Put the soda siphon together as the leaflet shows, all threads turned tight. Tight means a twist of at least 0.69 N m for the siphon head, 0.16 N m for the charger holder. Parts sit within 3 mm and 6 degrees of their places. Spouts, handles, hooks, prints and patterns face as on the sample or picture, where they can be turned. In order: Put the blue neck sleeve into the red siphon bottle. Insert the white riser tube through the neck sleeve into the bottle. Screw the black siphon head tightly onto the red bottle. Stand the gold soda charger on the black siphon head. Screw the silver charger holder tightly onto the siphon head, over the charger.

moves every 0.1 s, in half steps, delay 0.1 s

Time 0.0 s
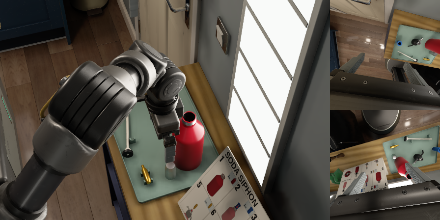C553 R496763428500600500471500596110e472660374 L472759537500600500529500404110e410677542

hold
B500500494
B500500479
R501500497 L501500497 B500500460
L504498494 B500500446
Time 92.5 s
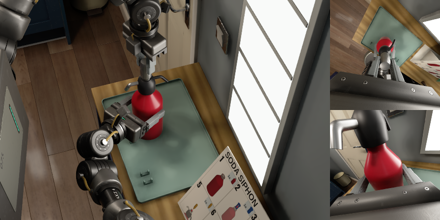C553 R487806486562521576577500437083e479786377 L485766484500600500565500424029e445677528

hold
hold
R499500503500494500527 L500500500500494500511
R498500501 L500500500500476500500
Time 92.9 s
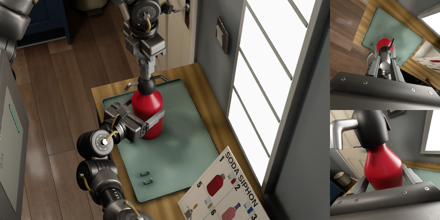C553 R487806486562521576578500437083e480786377 L485766484500600500561500420029e445677528

R497500499 L500500500500446500500
R495498493 L500500500500422500500e502498499
R487496483 L500498500500408500500
R476492471 L499498498500404500500
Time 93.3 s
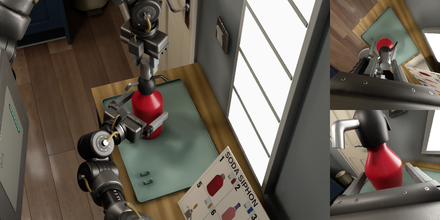C553 R487806486560521577579500439110e480786376 L485766484500600500587500451040e445677529

R463488454 L499500498500404500500
R458486445e496504501 L500500500500410500500e500502500
R462488450e484526497 L500500500500428500500
R471490462e473544491 L497498499500454500487
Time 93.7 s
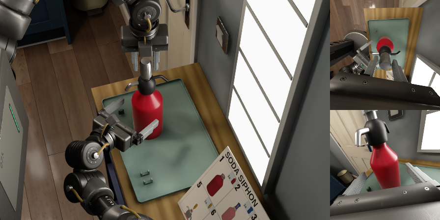C553 R479804477559521578579500439110e481785375 L485766484500600500599500514040e446678529

R483494477e474542488 L497500499500478500500
Re480528493 L500500500500496500500
R499500498 L500500500500514500500
L500500500500534500500
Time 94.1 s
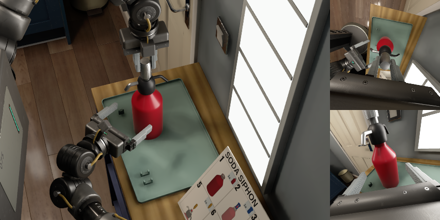C553 R476802473560521577579500439110e477792373 L485766484500600500596500527029e445678529

L500500500500566500497
L500500500500596500500e499494498
L500500500500612500500
L500500500500616500500
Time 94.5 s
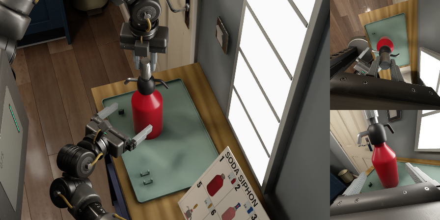C553 R476802472560521577579500439110e477792373 L485766484500600500597500476029e445678529

L500500500500614500500e497496497
L500500500500610500500
L499500498500586500500
L499500498500556500531
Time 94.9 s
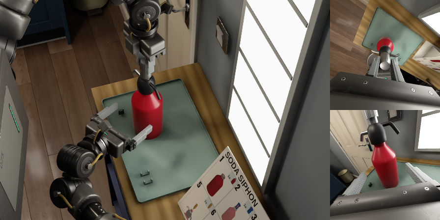C553 R476803472560521577579500439110e477792373 L485766484500600500553500415029e445677528

L500500500500528500500
hold
hold
hold
